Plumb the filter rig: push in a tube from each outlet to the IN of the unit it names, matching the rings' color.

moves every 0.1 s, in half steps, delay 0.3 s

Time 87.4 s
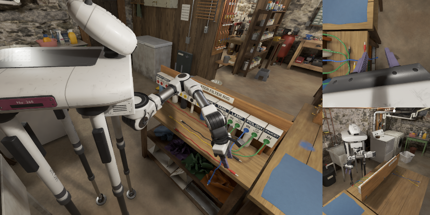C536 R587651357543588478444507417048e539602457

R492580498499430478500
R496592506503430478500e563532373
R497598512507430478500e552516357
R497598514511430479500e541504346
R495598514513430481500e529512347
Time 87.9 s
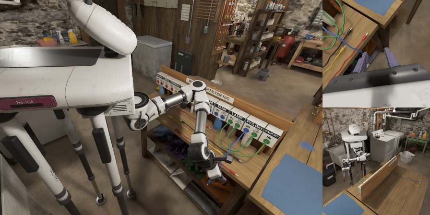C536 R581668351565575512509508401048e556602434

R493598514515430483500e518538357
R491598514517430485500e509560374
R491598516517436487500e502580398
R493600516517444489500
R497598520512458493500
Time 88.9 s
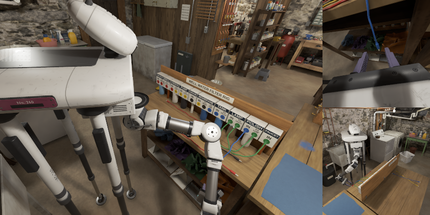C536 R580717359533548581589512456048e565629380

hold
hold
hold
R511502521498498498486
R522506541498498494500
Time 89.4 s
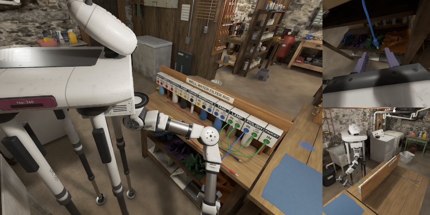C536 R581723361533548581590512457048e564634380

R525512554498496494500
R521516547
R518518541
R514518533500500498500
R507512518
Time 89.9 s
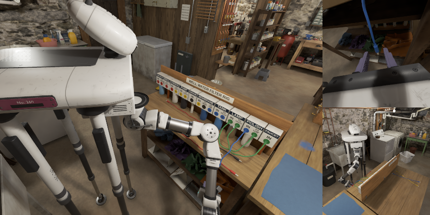C536 R585725369533548581591508459035e565633385

R504504508
hold
R500500500500500500466
hold
hold
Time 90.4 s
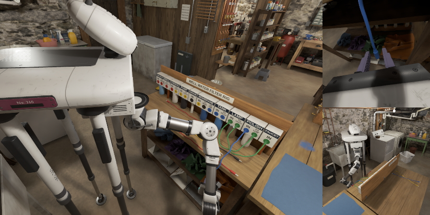C536 R587727375533548582591508459034e565634389

hold
hold
hold
hold
hold
R492468492498502500500
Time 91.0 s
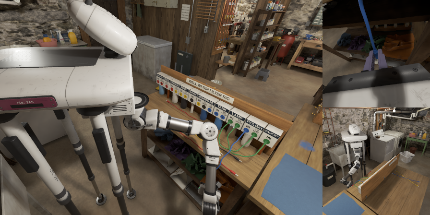C536 R587727375533548582591508459011e565634389

R485436483498506502500
R483406479492520504500
R487398479488534507500
R499394484483550511500
R505398486481560515500
R507404486481564519500e474386605
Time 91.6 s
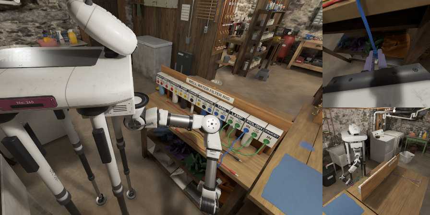C536 R584714371540551576586507450011e566625391

R505406486481566521500e460420632
R503406486485566521500e451454657
R503404488487568521500e434474667
R503402488489568523500e423496662
R503402488493568526500e416496643
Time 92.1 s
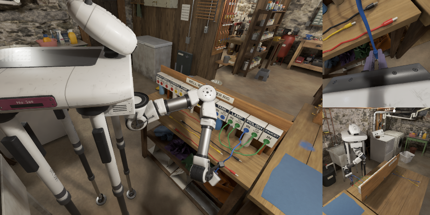C536 R585689368561569539548507412011e561597413

R500404492497566526500e417502619
R500410500499566526500e422508596
R501422512503566526500e429508578
R505434524505568526500
R506448538509568527500
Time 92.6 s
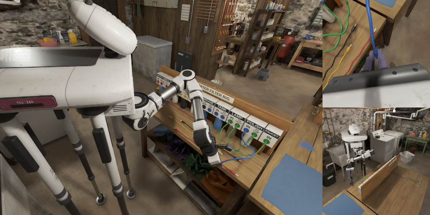C536 R584667365557582503496506400011e543593450

R509460553513568525500
R510476569517568521500
R513488581517568519500
R515496591521568517500
R519500597523568515500
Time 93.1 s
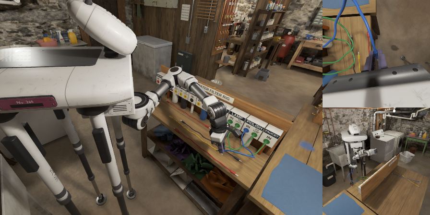C536 R585651374528594482436504423011e528595465

R520502601525570511500
R520504603528570510500
R522502603530568506500e492486502
R524500604530568502500e486480503
R526500604528568498500
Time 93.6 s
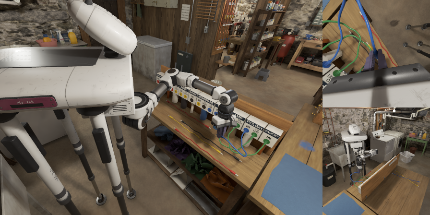C536 R589650398505599490404503473011e524600469

R526500604528568496500
R528500602528568494500
R529504596527568489500
R524526573525568485500
R521550549521564485500
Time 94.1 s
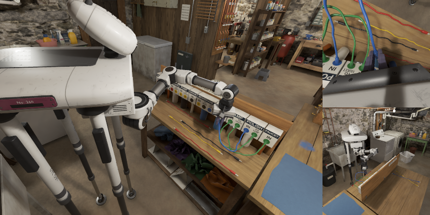C536 R595650424506599512405502532011e520597471

R526552534515546489500
R532538528508526492500
R523520519
R510508507
R502500500500500500500
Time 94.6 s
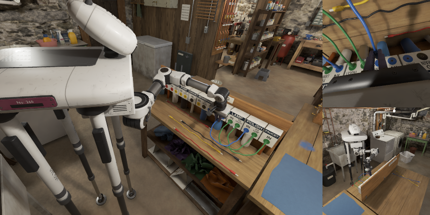C536 R602659440524594522432500573011e512601476

hold
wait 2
R504498504
R510496509
R513498513
R513500513502500498500
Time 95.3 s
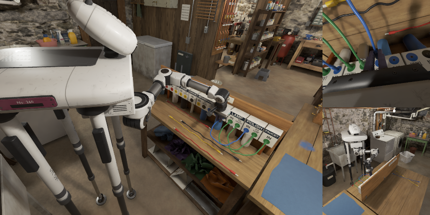C536 R604660441526594523434500575011e513603477

R513500511
R513500511
hold
hold
R506500504
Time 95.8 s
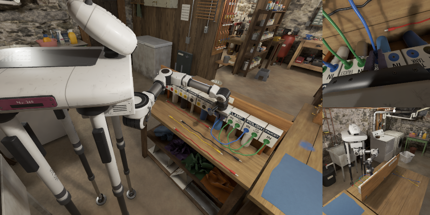C536 R607660444526594523434500575011e514603476

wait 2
R510500509
R513500515502500496500
R517502517
R517502519504500496500
R521502521504500494500
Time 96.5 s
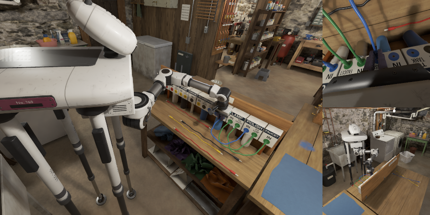C536 R608660445525594523434500575011e514603476

R525502525
hold
hold
R513502515
R508500508502498496500
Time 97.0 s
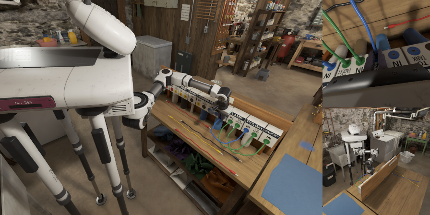C536 R609660446526594523434500575011e514603476

R502500502500500500500
R496500498
R496500498500500500500
hold
hold
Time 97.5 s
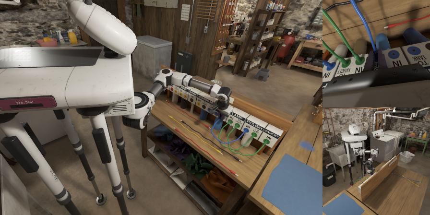C536 R609660446526594523434500575011e514603476

R498500500500500502513
hold
R498500500
hold
hold
hold
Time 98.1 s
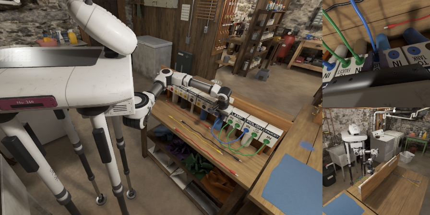C536 R609660446526594523434500575023e514603476

hold
R494474494498498500500
R489444489496498502500
R487416489494500508500
R490404493489502513524
R498398498485500519500
R502398500483500521500
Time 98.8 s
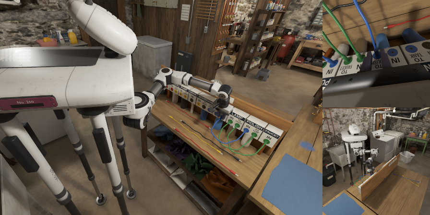C536 R608657445525594522434500575024e514601476

R502398502481500523500
R502400502481500521500
R502418502483500519500
R502438500489500513500
R502468502494500508500
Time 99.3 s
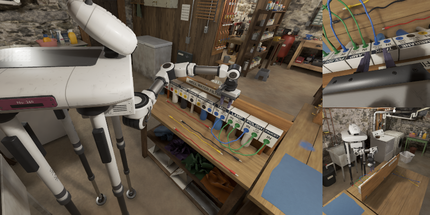C536 R607632444512599511434500575036e518591470

hold
hold
R500502500
hold
B500501501
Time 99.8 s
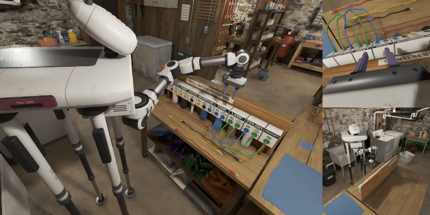C536 R607616444500600499434500575048e524586465

R500500500 B500504503
B500508506
B500512510
B500517514
B500522517
B500526520
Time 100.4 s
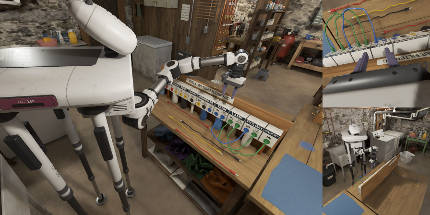C536 R606616447500600500434500575048e523586467

B500529523
B500532526
B500536529
B500539531
B500541533
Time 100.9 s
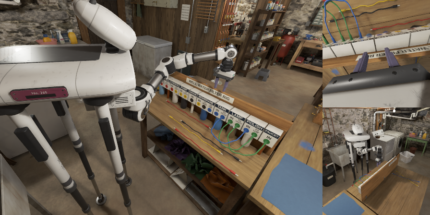C536 R600616470500600500429500570048e515586484

B499543534
B499545536
B499546537
B499547538
B499548538
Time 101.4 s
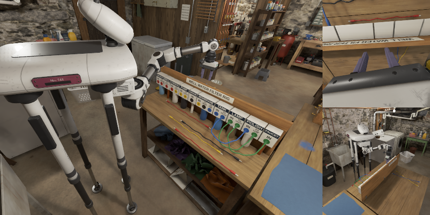C536 R588616504500600500422500563048e500586514

B499548538
B500547537
B500546537
B499545536
B499543535
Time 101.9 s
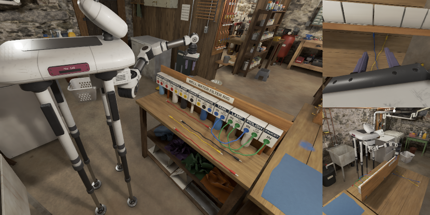C536 R563616553500600500414500551048e477586547

B499541533
B500539531
B500536528
B500533526
B500529523
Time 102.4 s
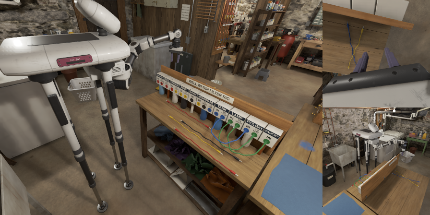C536 R535616592500600500408501540048e451586575

B500526520
B500522517
B500517514
B500513511
B500508507
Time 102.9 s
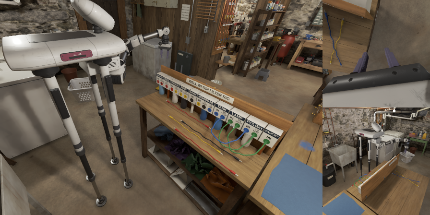C536 R514616617500600500405501532048e431586593

B500504503
hold
hold
hold
hold
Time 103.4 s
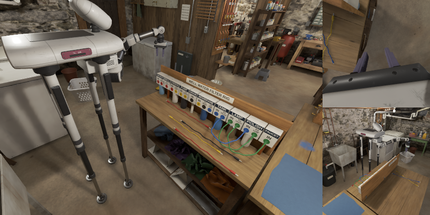C536 R504616626500600500404501529048e423586599

R504500468498490494482
R510500434497480490500
R513500405497472484500
R516502393497468482500
R517502385497466480500
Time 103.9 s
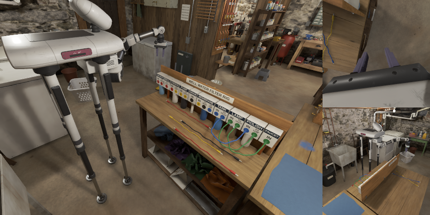C536 R505616624502600499404502527048e422586599

R519502383497466480500
R519500385497466480500e480510503
R519500385499466480500e494516506
R518502387501466480500e505522510
R516502387501466480500e514500501
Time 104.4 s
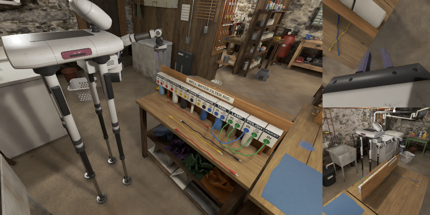C536 R509617601515599500401515503030e412585598

R516500387503466480500e528494500
R516500389505466480500e546490499
R516502391505466482500e568496500
R516504393505466482500e587492493
R514512393507466482500e601486484
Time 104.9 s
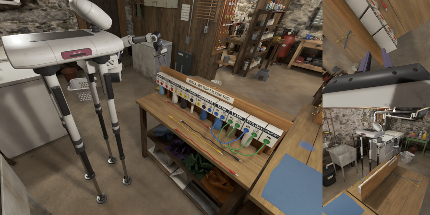C536 R513617572531595508409533475030e414586599

R514524395509468482500e616486475
R511548408509470486500e610482466
R510572424507476490500e606500468
R507592450504484492500e587526479
R504606468502490496500e569542492
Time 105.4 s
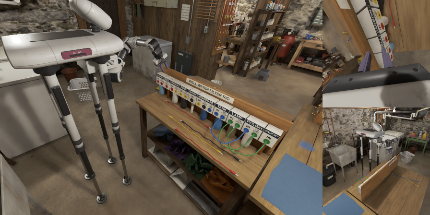C536 R517620542542587527428550452030e436583596

R499614488e542542498
R498614494e532542502
R498614498
R500612500
R506606506
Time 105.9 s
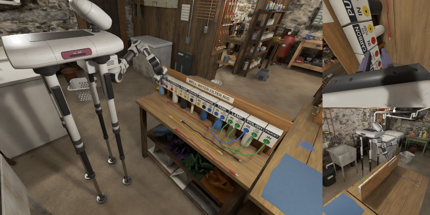C536 R519640530543583537438556445030e457589591

R513594511
R519576515
R521556517
R513530513
R506510506
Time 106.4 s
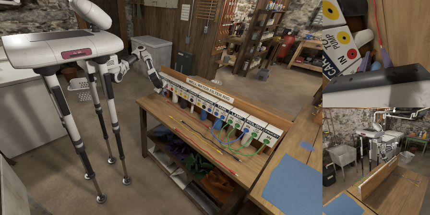C536 R520670531542583537438556445030e463600592

hold
R500500500
hold
hold
R507514510500500500470
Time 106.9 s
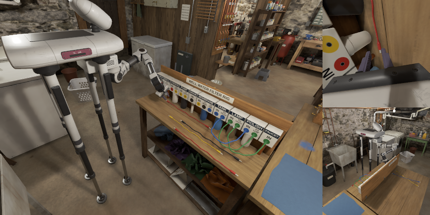C536 R523678534543583537438556445030e464604592

R515528521
R520538527
R521538525
R519538521
R517534517
R508528506496500504500
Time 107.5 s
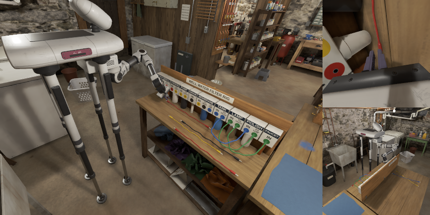C536 R526683538542583537438556445003e463606593

R498520496489500511500
R481518481479502521500
R468520470472502530500
R462522466470500534500
R468514470472500532500
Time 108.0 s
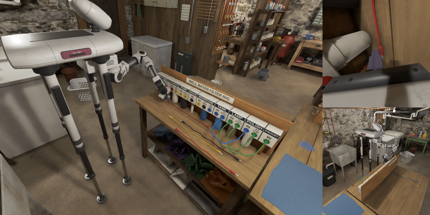C536 R528688541539585534436552443000e462610594

R473492474476500527500
R479470479485498521540
R487458481493494526540
R491458479494492534540
R497466480496492536540
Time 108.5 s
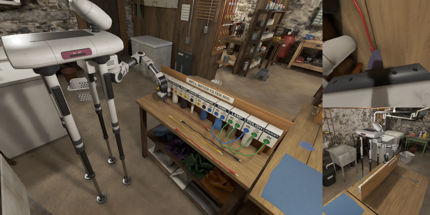C536 R520689533516598514427522435000e459612596

R497476486496494528540
R498486492499498516527
hold
hold
hold
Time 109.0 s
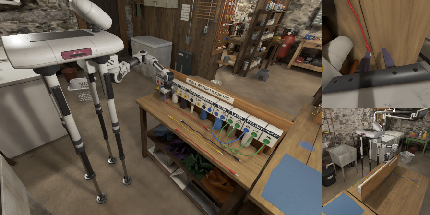C536 R519680529491599511428501430042e466608592

hold
R504506506505500490460
R509510513509500478460
R515514521512502469460
R517514523514502463461e475500515
R519514525516504461500e477498513
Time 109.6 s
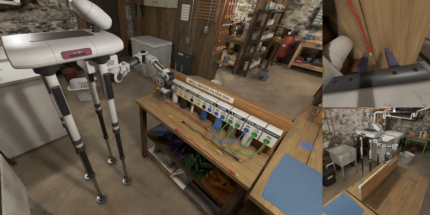C536 R519680530494599513428504431046e467608591

R519514523516504463500
R519516521514504469500
R515520519511504477500
R513526515507502486500
R511532511
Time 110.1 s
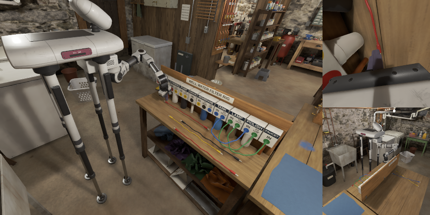C536 R524684535525594525432535435000e462607594

R502526500494500506500
R489518489485500515500
R473508478479500523500
R466504472476500527500
R471480474483500523500
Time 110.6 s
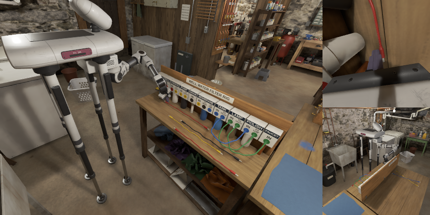C536 R526690538530592526434540437000e461610595

R479460481489498521540
R489454483495496526540
R495462484496494534540
R497470484498496534540
R497478486499498526538
